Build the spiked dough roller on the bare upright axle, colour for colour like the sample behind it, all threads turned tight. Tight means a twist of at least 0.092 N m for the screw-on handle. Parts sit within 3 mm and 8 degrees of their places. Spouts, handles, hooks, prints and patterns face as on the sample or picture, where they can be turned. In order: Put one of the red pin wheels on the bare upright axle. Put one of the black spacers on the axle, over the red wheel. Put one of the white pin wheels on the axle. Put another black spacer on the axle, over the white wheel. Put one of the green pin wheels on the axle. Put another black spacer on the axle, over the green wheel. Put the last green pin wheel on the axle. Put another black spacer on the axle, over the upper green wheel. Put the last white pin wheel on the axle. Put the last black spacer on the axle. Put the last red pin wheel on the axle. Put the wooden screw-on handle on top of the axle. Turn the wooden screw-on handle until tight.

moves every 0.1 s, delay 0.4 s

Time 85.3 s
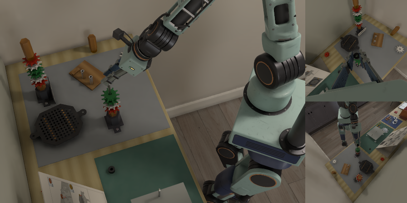C556 R464762449441580512521500598021e566646458

R500526500
R500525500
R500521500
R500514499
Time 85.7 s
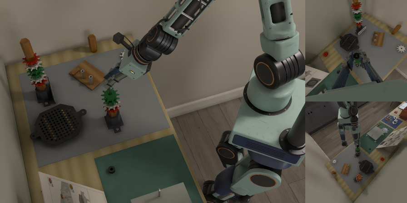C556 R464766449441580512521500598021e563648461

R500508500500500499515
R501504500
R500501500
hold
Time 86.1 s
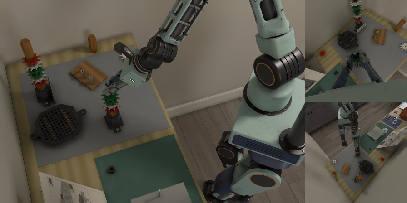C556 R463777449441579512521500598021e554655471

hold
hold
R508495499
R517489498
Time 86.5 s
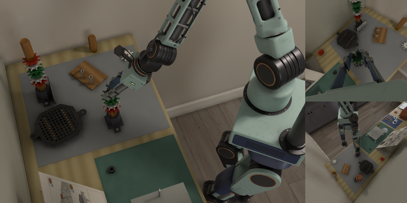C556 R464779449441580512521500598036e553657472

R528483502
R534484510500500500508
R527497527
R514513542500501500516
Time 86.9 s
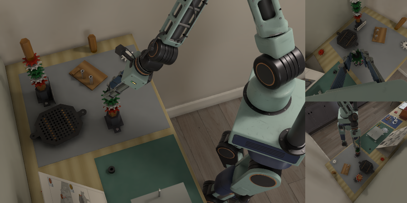C556 R466777449441580512521500598036e554656471

R504522550
R500522550500501501507
R500522550
R499523550501502501509
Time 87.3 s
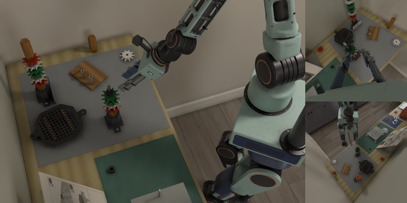C556 R478774457441580513521500598049e568648465

R499524550501502501500
R499523550500502501509
R499522549500501501500e514532535
R499524549501501501508e516536535
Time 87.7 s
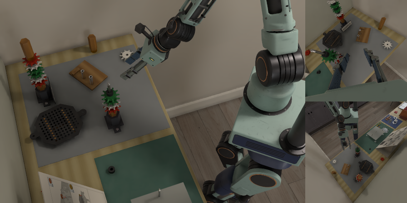C556 R478784479440579513522500597061e570658484

R499525549501502501500e516538532
R499525546e513536527
R498525543500501501500e510534523
R498525539
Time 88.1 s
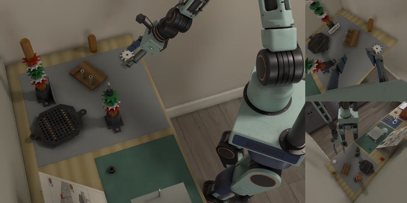C556 R477794500439578515524501597076e574671500

R498520528
R498512515
R499507507
R500504504
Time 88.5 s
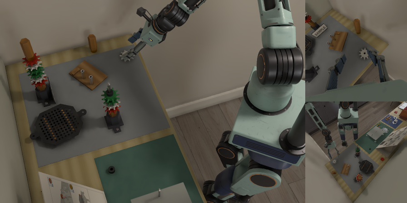C556 R476805520439577516526501597081e580686512

hold
hold
R500500500
hold
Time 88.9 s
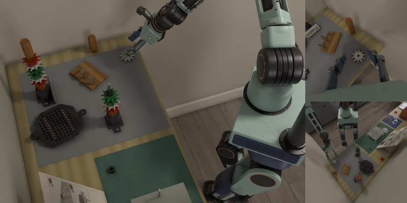C556 R475810527438577516526501597081e579693516

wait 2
R498508500
R496517501e501522509
R495522502e501528511
R495522502
R496516501501500500500
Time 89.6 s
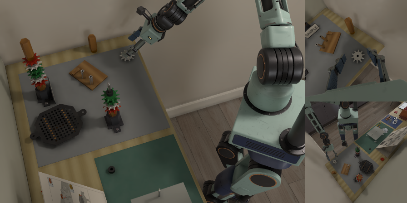C556 R475810527438577516526501597081e579693516

R497510500
R499505500
hold
hold
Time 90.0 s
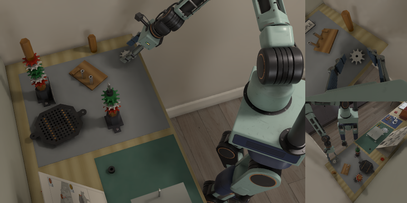C556 R473820528439577516526501597081e579703520

R500500500500500500475
hold
hold
hold
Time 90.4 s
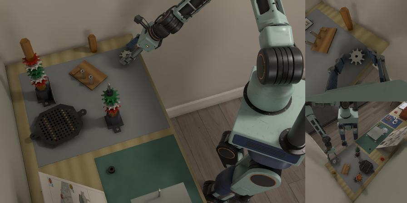C556 R473822528439577517526500597081e578706521

hold
hold
hold
hold
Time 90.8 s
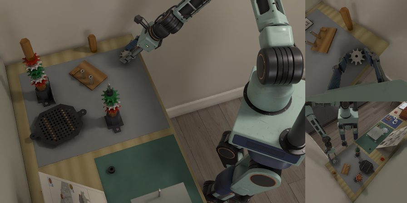C556 R473822528439577517526500597062e578706520

R500491500
R500480499
R500469493
R498461485
R497458476
R496460470
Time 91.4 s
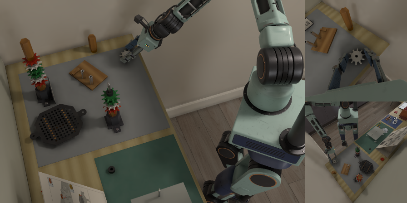C556 R473820528438577517526500597061e578705520

R495461466
R495461463
R496465462
R495466460
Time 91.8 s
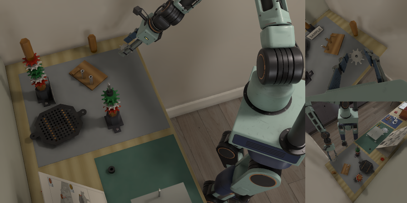C556 R472804522439577517526500597061e578689514

R495467458
R495469459500499500500e496470465
R494468458e496470461
R494469457e496470456
